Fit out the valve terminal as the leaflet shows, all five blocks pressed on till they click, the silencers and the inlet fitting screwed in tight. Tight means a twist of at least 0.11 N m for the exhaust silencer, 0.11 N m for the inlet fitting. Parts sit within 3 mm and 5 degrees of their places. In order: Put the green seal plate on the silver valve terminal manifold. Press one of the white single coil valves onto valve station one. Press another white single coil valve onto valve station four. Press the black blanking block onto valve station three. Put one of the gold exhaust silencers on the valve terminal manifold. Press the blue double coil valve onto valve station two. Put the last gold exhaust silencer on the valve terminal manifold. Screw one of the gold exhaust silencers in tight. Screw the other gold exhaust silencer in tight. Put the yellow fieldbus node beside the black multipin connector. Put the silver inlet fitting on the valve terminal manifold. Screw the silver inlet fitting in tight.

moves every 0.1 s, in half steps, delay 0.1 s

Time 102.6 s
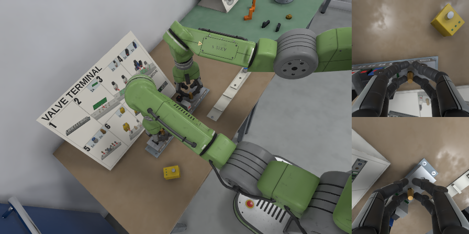C559 R487656371500600501599500512004t518490646i518510647m482514647r482486647e561602348 L462656327500600500428500431003t518510647i518491647m482486647r482515647e521612279

Rt500501500i500497499m500496499r500504499 Lt500499499i500503498m500504499r500496499
R502498500500502500500t500509495i500484492m500482493r500518493 Lt500490494i500517490m500518492r500482492
R508498499500536500500t500521487i500469479m500466481r500533481 L497498496500534500500t500489494i500517490m500519492r500481492
R516498498500582500500t500521486i500469479m500466480r500533480 L491498493500584500500t500497498i500506497m500508497r500493497
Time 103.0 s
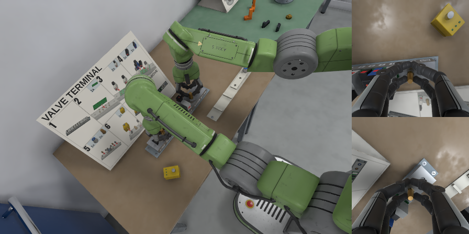C559 R487656371500600501600500510000t518494646i518505646m482513646r482488646e561602348 L462656327500600500427500432000t518506646i518495646m482488646r482513646e521612279

R520498495498614500500t500513492i500479487m500475487r500524487 L485498494500616500500t500499500i500502499m500504499r500496499
R519498491498624500500t500506496i500489494m500485493r500515493 L483498496500624500500t500500499
R517498488500626500500t500498500i500500499m500495498r500505498 L482498500500624500500t500499499m500505498
R514498484500626500500t500498500i500501500m500496499r500504499 L482498504500626502500
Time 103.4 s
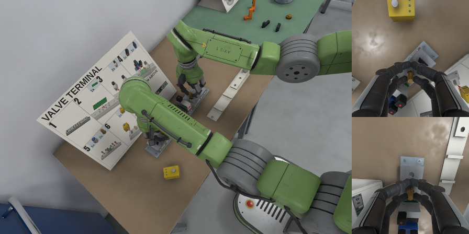C559 R490657370500600500584500445000t518494645i518505645m482512646r482487646e563606347 L459656326501600500400501494000t518508646i518495646m482487647r482514646e519608279

R510498483500626500500i500501500 L485498508500626502500
R508498481500626500500t500501499i500498499m500493497r500507497 L487498508500626502500
R503500479498626498500t500515491i500479487m500474486r500526486 L489498511500626500500
R499500480498624500500t500527482i500464472m500459471r500541471 L492498515502624500500
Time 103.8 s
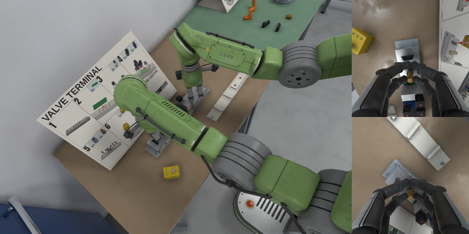C559 R492656366500600501499501400000t518492645i518506645m482513646r482487646e565610346 L456656327500600499441501580000t518508646i518495646m482487647r482513646e517604281

R498498486500590500500m500459471r500542471 L498500512502590500500
R499498494500542500500t500518489i500474482m500466480r500534480 L501498506500542502500
R502496498t500511493i500482489m500475487r500526487 L502498500500510502500t500497499i500504498
Rt500504497i500491495m500484493r500517493
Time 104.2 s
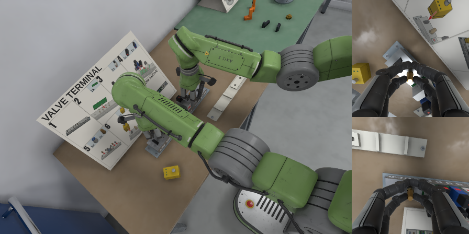C559 R491657364500600500450500414000t518495643i518504643m482511646r482488646e564612345 L455656330500600499488501599000t518508646i518495646m482486646r482513646e515600283

Rt500498501i500501501m500493498r500507498
Rt500496501i500505502m500496499r500504499 Li500503499
hold
Rt500501499i500499499m500491496r500509496
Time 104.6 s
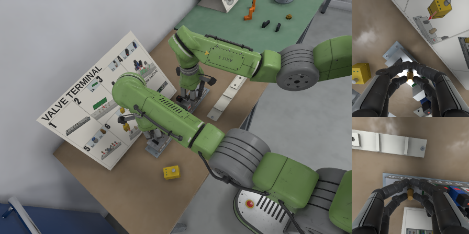C559 R491656364500600500450500413000t518491644i518507645m482513647r482486647e564612345 L455656329500600500488500599000t518508646i518495646m482487646r482513647e516601282

Rt500516492i500478487m500473485r500528485
Rt500528482i500463471m500458470r500543470
Rt500527482i500464471m500456467r500545467
Rt500520487i500472480m500463476r500538476
Rt500513492i500480488m500471484r500530484
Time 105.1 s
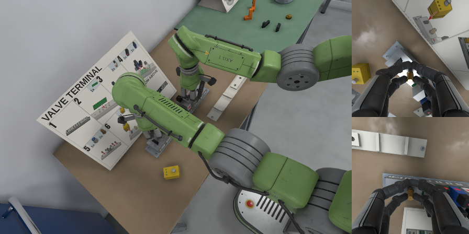C559 R491657364500600500450500413000t518494643i518504642m482511646r482488646e564612345 L454656329500600500488500599000t518508646i518495646m482487646r482513646e516601282

Rt500506496i500489494m500479490r500521490
Rt500499499i500498499m500489495r500512495
Rt500494502i500507503m500497499r500504499
Rm500496499
hold
Rt500513493i500482490m500476488r500525488
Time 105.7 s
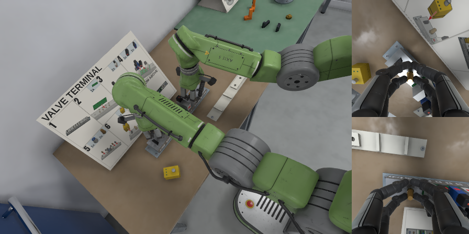C559 R491656364500600500450500413004t518489644i518508645m482513646r482486647e564612345 L455656329500600500488500599000t518508646i518495646m482487646r482513647e516601282

Rt500527484i500464474m500460473r500540473
Rt500530480i500461467m500455464r500546464
Rt500524485i500468475m500458470r500542470
Rt500517489i500475483m500465478r500535478
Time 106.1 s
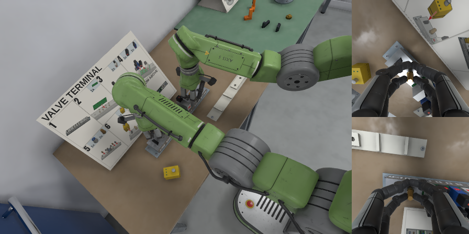C559 R491657364500600500450500413000t518495642i518504642m482511645r482488646e564612345 L454656329500600500488500599000t518508646i518495646m482487646r482513646e515601282

Rt500510494i500483490m500473485r500527485
Rt500504498i500492497m500482492r500519492
Rt500497501i500502502m500492497r500509497
Rt500494502i500507503m500497499r500504499
hold
Rt500502500i500497499m500489496r500511496
Rt500518491i500476486m500471484r500530484
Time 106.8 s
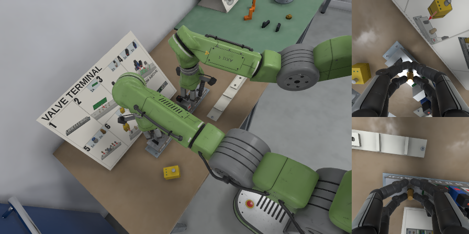C559 R491656364500600500450500413004t518489644i518509645m482513646r482486647e564612345 L455656329500600500488500599000t518508646i518495646m482487646r482513647e515601282

Rt500520490i500473484m500469482r500531482 Lt500498500
R502500500500498500500t500507496i500489494m500480490r500521490 L502498500500498500500t500501500i500499500m500503499r500498499
R504500503500478500500t500493502i500507502m500496498r500505498 L504498497500478500500t500506501i500493501m500499500r500501500
R505498509500434500500t500486504i500516505m500504501r500497501e500500502 L505498489500434500500t500508500i500490500m500498500r500502500e503500496
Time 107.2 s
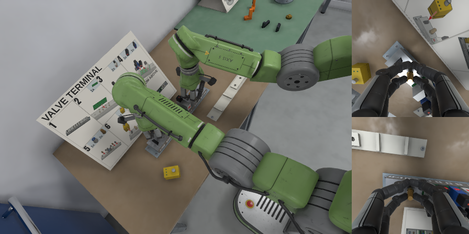C559 R491656364500600500451500413000t518494642i518504642m482512646r482487646e564612345 L455656329500600500487500599000t518508646i518494646m482486646r482514647e515601282

R506500515500396500500t500487503 L508500485500396500500i500492500
R502500518500380500500t500493502m500504501r500498500 L512500484500380500500t500503500i500495500m500499500
R500498518500376500500t500499501i500503501 L517498488500376500500
R496496517500374500500t500502501m500501500 L519498489500374500500
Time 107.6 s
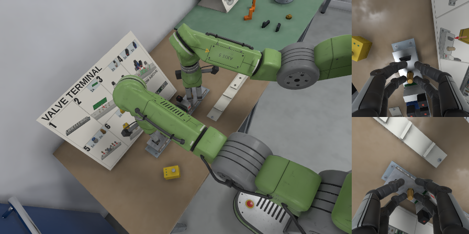C559 R492657366500600500510500400022t518480646i518519647m482515647r482484647e564611346 L456656327500600500432500574014t518516646i518485646m482485647r482515647e517603281

R492498515500374500500t500502500i500498500 L521498493498376500500
R489498511500376502500t500502500m500499500 L522498497498376500500
R487498510500376502500 L520500501500376500500
R485498506500376502500t500501500i500499499 L519500506500376500500
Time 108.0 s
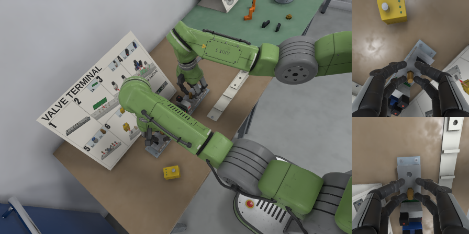C559 R490657370500600500583499445020t518482646i518518647m482516647r482484647e563607347 L459656326500600500400500495015t518516646i518485646m482484647r482515647e520608279

R486498502500394500500t500501500 L517498508500394498500
R494498501500440500500i500499500 L511498505500438498500
R500498500500480502500i500499500
Rt500501500
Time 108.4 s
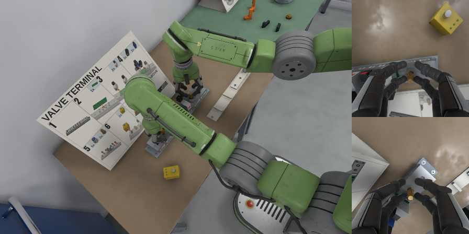C559 R487657370501600500599499511017t518483646i518517647m482516647r482484647e560603348 L462656327500600500427500431015t518516646i518485646m482485646r482515647e521611279

hold
Rt500504500i500495500m500495500r500504500 Lt500496500i500504500m500504500r500496500
Rt500505500m500494500r500505500 Lr500495500
Ri500495500m500494500r500505500 Lt500495500i500504500m500499500r500495500
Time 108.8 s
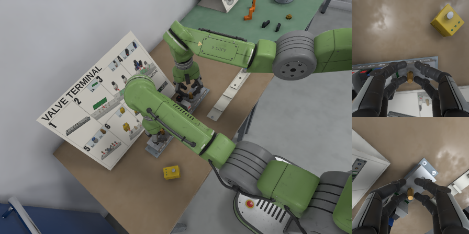C559 R487656370500600500599500512014t518485646i518515647m482515647r482485647e561603348 L462656327501600500428500431014t518515646i518485646m482485646r482515647e521611279

Rt500505500i500494500m500500499r500500499 Lt500495500i500504500m500499500r500500499
Rt500505500i500495500r500500499 Lt500496500i500504500r500500499
Rt500505500i500494500 Lt500495500i500504500
Ri500497499m500498499 Lt500496500i500505500
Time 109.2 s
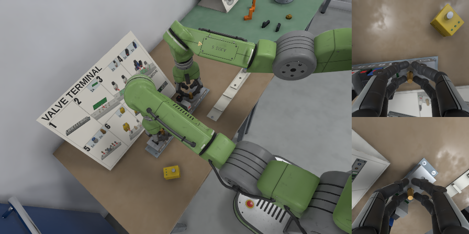C559 R487656370500600500599500512001t518492646i518509647m482514647r482485647e561603348 L462656327501600500428500431002t518508646i518490646m482485647r482514647e520611280

Rt500506497i500490495m500487495r500511496 Li500504500
R504498499500518500500t500517490i500474484m500471485r500527486 L500500498500518500500t500495497i500509496m500511496r500490496
R512498498500562500500t500515491i500476486m500473487r500525488 L493500495500564500500t500487492i500520489m500522490r500479490
R518498498500604500500t500507496i500486493m500484493r500515494 L487498494500604502500t500494497i500509495m500511496r500489496
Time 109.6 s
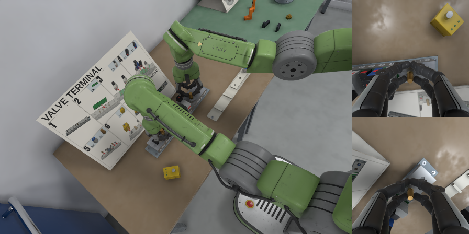C559 R487657370500600500600500508000t518495646i518506646m482513646r482487646e561604348 L462656327501600500425501434000t518506647i518493647m482486646r482514646e520611279

R519498493500624500500t500499500i500498499m500494499r500504499 L485498494500622502500t500499499i500502498m500504498r500496499
R519498489500626500500t500499500i500499499m500495499r500504499 L484498498500624500500i500502499m500504499
R516500486500624500500t500499499 L484498502500626500500t500499499i500502499
R512500484500626498500 L485498506500626500500
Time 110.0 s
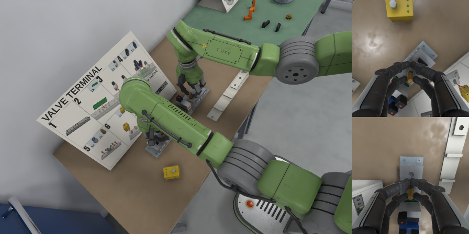C559 R490656369500600500576501435000t518493646i518506646m482513647r482486647e564608347 L459656326501600500400501506000t518506646i518493646m482487646r482513646e519607280

R510500483498626498500t500501499r500505498 L487498510500626502500
R506500481498626500500t500511495i500485492m500480491r500519492 L490498513502626500500
R502500482500626500500t500523486i500468478m500464477r500536478 L492498515502626500500
R498500484500606498500t500521487i500470480m500465478r500534479 L496498515500606502500
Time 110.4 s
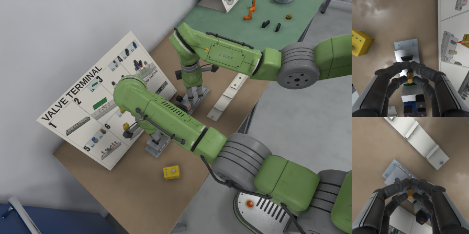C559 R492656366500600500497500400000t518493645i518505645m482512647r482487646e565612346 L455656328501600500443501582000t518506646i518493646m482486647r482513646e516603281

R501498490500562500500t500514493i500480488m500474486r500525487 L499498508500562502500t500498499i500503498
Rt500506496i500489494m500483492r500516493
R504498499t500499500i500499500m500493498r500506498
Rt500497500i500502500m500495498r500504498 Li500503499
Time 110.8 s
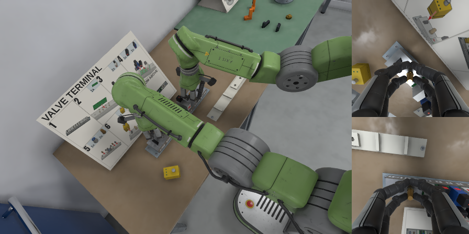C559 R491657364500600500450500414000t518494644i518504644m482512646r482487646e564613345 L454656330500600499488501599000t518506646i518493646m482486647r482513646e515600283

Rm500495498
Ri500501500r500505498
Rt500512495i500485492m500479490r500520491
Rt500524486i500468478m500462476r500537477
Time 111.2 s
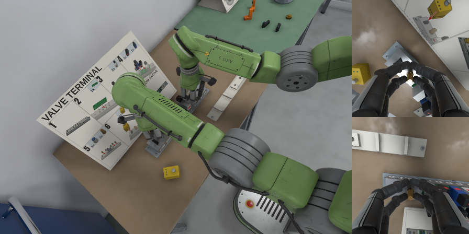C559 R491657364500600500450500414000t518491644i518506645m482513647r482486646e564613345 L454656330500600500488500599000t518506646i518493646m482486647r482513646e515600283

Rt500529480i500462468m500454465r500545467
Rt500522486i500469477m500461474r500538476
Rt500515491i500477485m500469482r500530483
Rt500508495i500486492m500477489r500521490
Rt500501498i500496497m500486494r500512495
Rt500495501i500505502m500495498r500503499
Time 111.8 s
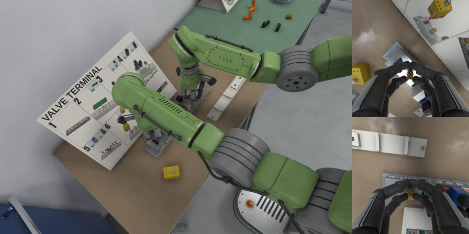C559 R491657364500600500450500413000t518494643i518504643m482512646r482488646e564613345 L454656330500600500488500599000t518506646i518493646m482486647r482513646e515600283

Rm500495498
hold
Rt500508497i500489495m500482492r500517493
Rt500522488i500471480m500465479r500534480
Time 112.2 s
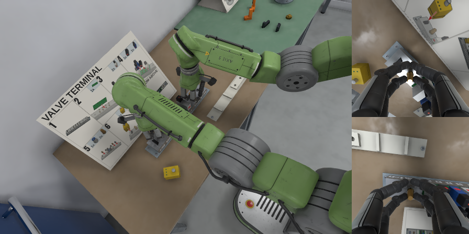C559 R491656364500600500450500413002t518489644i518507645m482513647r482486646e564613345 L454656330500600500488500599000t518506646i518493646m482486647r482513646e515600283

Rt500531479i500460466m500453464r500546465
Rt500523485i500469476m500460472r500539473
Rt500516491i500477485m500467481r500532482
Rt500509495i500485492m500475488r500523489
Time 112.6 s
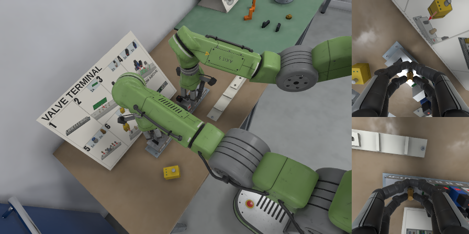C559 R491657364500600500450500413000t518494643i518504642m482512646r482488646e564613345 L454656330500600500488500599000t518506646i518493646m482486647r482513646e515600283

Rt500502498i500495497m500485493r500514494
Rt500495501i500504502m500494498r500504498
Rt500495502i500506503m500495499r500503499
Rm500495498
Rt500512495i500485492m500477489r500522490
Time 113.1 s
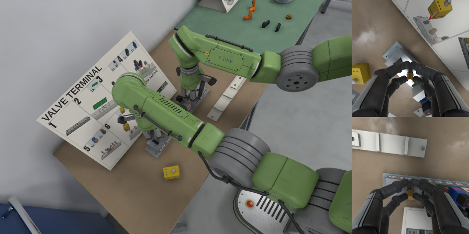C559 R491656364500600500450500413003t518489644i518508645m482513647r482486646e564613345 L454656330500600500488500599000t518506646i518493646m482486647r482513646e515600283

Rt500526485i500466476m500461474r500538476
Rt500530480i500461467m500454464r500546466
Rt500522486i500469477m500460472r500539474
Rt500515491i500477485m500467481r500532482
Rt500508495i500485491m500475487r500523488
